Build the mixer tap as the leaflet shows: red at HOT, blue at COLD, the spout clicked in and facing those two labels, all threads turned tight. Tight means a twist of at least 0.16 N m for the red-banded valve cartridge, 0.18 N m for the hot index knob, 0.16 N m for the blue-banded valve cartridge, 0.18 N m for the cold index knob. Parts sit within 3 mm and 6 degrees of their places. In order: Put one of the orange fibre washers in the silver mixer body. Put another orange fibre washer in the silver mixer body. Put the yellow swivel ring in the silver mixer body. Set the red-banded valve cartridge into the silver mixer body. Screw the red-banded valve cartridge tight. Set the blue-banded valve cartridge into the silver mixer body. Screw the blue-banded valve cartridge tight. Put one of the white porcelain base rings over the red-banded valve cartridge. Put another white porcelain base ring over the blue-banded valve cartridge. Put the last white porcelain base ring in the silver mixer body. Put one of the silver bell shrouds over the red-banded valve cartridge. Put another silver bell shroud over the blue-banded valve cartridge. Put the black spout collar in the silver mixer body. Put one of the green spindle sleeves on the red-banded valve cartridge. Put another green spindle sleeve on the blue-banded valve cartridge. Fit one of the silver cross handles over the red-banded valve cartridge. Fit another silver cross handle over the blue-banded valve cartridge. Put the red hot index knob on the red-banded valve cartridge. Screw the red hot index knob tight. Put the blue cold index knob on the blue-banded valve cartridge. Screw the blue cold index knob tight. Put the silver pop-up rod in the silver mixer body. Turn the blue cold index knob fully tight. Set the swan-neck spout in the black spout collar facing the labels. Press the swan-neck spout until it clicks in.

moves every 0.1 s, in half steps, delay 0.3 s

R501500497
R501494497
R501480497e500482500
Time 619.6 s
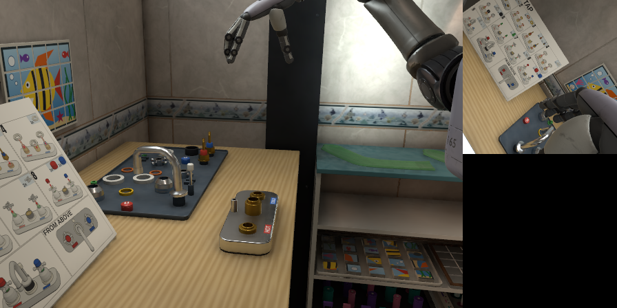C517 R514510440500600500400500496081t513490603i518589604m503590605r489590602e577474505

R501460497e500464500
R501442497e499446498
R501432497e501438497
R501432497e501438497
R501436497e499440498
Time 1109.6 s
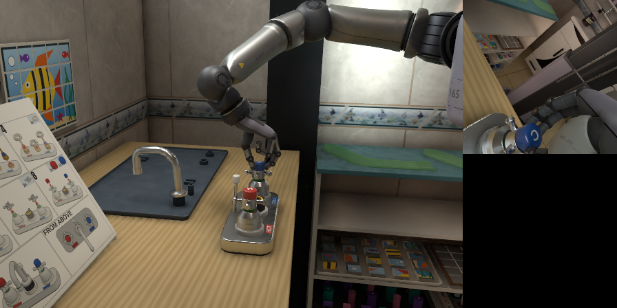C517 R517569474500600500600500507016t504525603i521553605m505554605r492535548e548495508

Rt505490501i500509500m500508500r500499503
Rt506493501i499508500m500505500r500499504
Rt506496501i498505500r500500504
Rt504499501i499501500r500500503
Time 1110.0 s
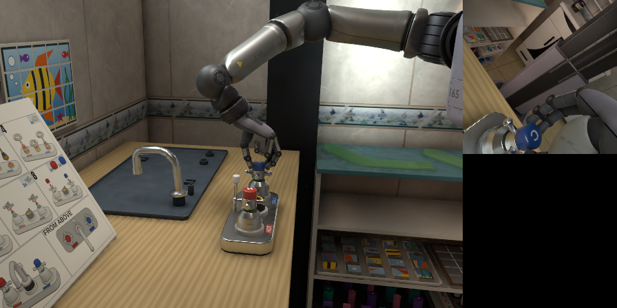C517 R517569474500600500600500498023t504522603i522556604m505558605r492534550e548495509

Rt503500501i499500501
hold
Rr500500501
R502498498500480500500t501504500i500498500m500499500
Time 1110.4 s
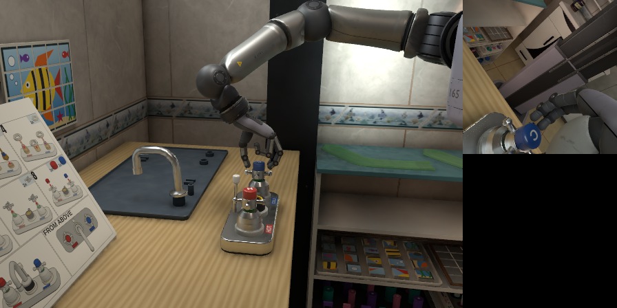C517 R517569474500600500600500497036t511515604i520563605m505563605r492534554e548495509

R502498498500444500500t501512498i500494499m500495499r500501499
R502498498500412500500t501505499i500497499m500498499r500501500
R502498498500394500500t500498500i500501500m500500501
R502496498500390500500t499495501i500502501m500501501r500500501
R502496500500390500500
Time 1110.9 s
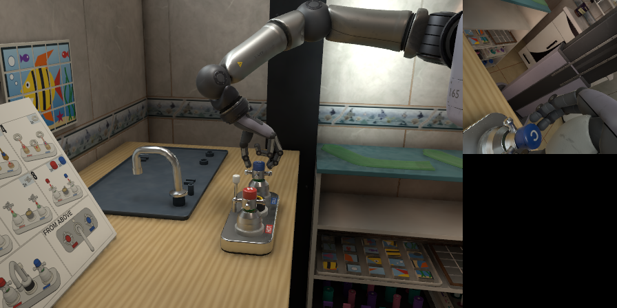C517 R517569474500600500600500506029t513519604i520561605m505562605r492534555e548495508

R502498500500408500500t500504500i500495500m500495500
R504500497500440500500i500494500
R504500497t500506500i500494500m500495500
Rt500504500i500494500m500495500
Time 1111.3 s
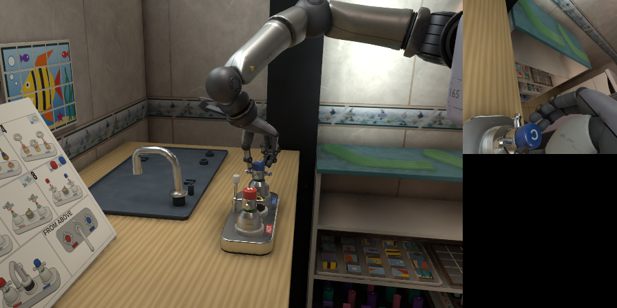C517 R517569474500600500580500560031t513518605i520561606m505561605r492534556e547492503

Rt500508498i499495498m500496498
Rt502526490i498486495m499488495r500500498
R502500498500512500500t505540478i497479491m499481490
R502502498500530500500t507542474i497477489m499480489r500500497
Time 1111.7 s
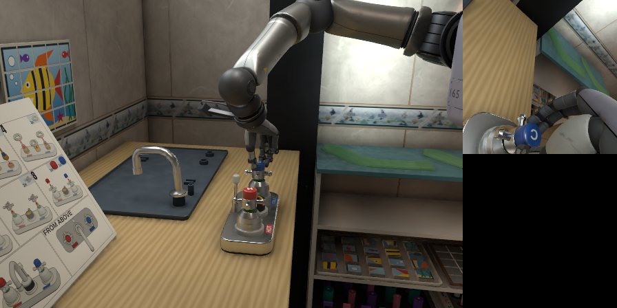C517 R517569474500600500562500579022t513522605i520556606m505556606r492534556e547490502

R502502500500548502500t506537480i497478491m500482491
R500502500500560502500t505530486i498482493m499485493r500500498
R500502500500564502500t506531485m498484493r500500498
R500502500500566500500t508530487i493487495m498485494r500500498
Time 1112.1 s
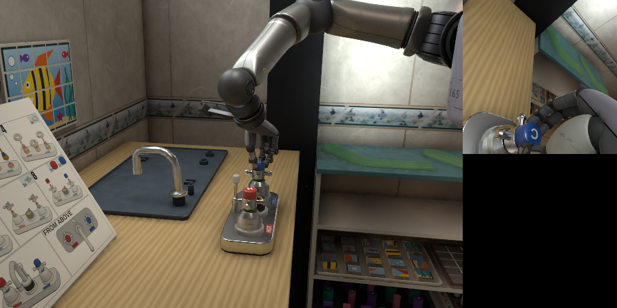C517 R517569474501600500565500576017t512525604i520555605m505554605r492534553e547491502

R502500498500566500500t510527489m500487495r500500498
R502500498500566500500t512523491i496489496m500489495r500500498
R504500497500566500500t514520493i496490497m500490496r500500498e507516527
R503500495500568500500t514518494i497492497m499490496r500501498
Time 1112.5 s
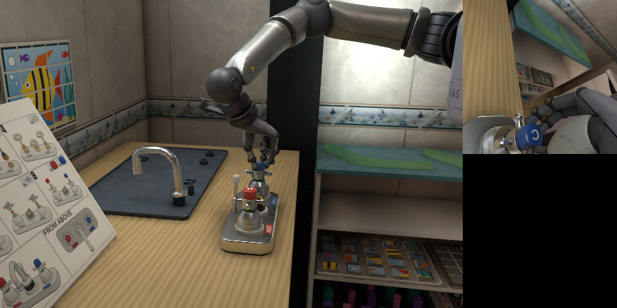C517 R517569474500600500586500551016t506525603i522552605m505554605r492534551e547493503

R503498495500560500500t508509498i498496499m499495498r500500499
R503496495500544500500t501500500i501500500m500499500r500500501
R503496493500528500500t501499500i500502500m500501500
R502496498t501497500i500502500m500503500
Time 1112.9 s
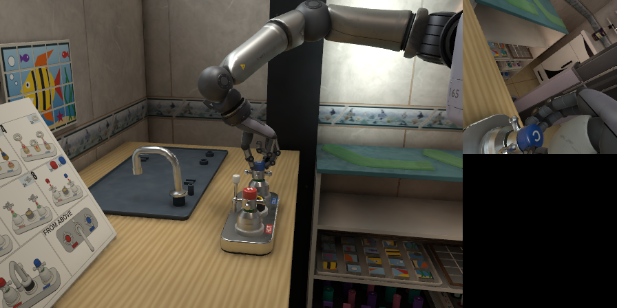C517 R517569474500600501598500518016t505525603i521552605m506556605r492535548e547495507

Rt501497500i500503500m500504500
Rt503491500i500507500m500508500r500499502
Rt505493501i499508500m500505500r500499504
Rt505495501i498505500r500500504
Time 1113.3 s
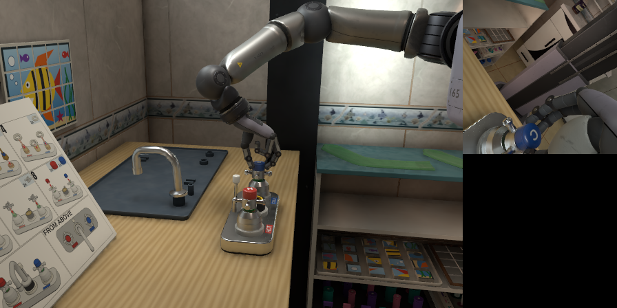C517 R517569474501600501600500498021t505523603i522555605m506557605r492535549e548496509

Rt504499501r500500504
Rt503500500
Rt502500500
hold
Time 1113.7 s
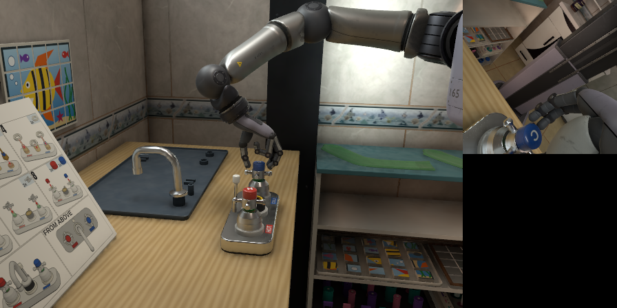C517 R517569474500600500600500497035t509515604i521563605m506563605r492534553e548496509

R504494497
R504478497
R504460497
R502448498500488500500
R502448498500472500500
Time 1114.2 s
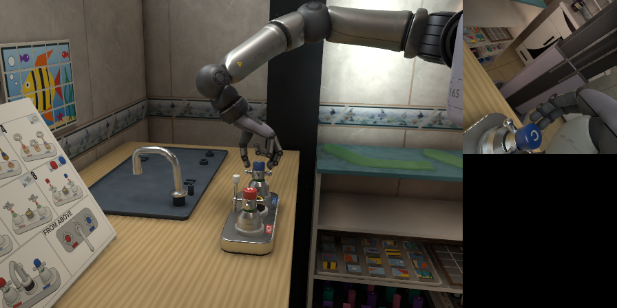C517 R517569474500600500600500497035t512515604i520563605m506563605r492534555e548496509

R502458498500446500500
R502470498500424500500
R502478498500402500500
R502482498500388500500e499464470
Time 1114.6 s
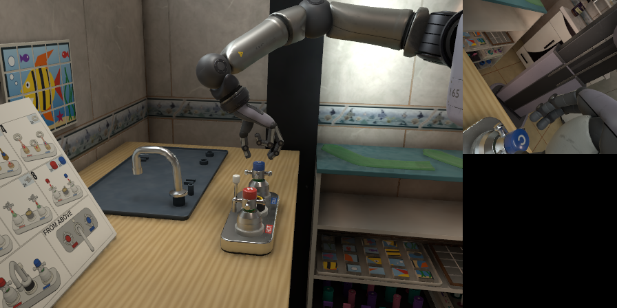C517 R517562474500600500600500502035t512515604i520563605m506563605r492534555e549492510

R502484498500380500500e503456473
R502484498500380500500e507454482
R504484497502388500500
R504484497502402500500
